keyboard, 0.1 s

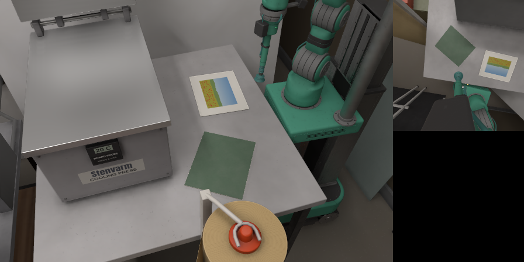R 183 680 796, -4 100 -7, -56 3 83, 40. Camera 990, -1 76 65, 100 2 0

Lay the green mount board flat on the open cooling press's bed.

> a8 f20 w2 q3 j1
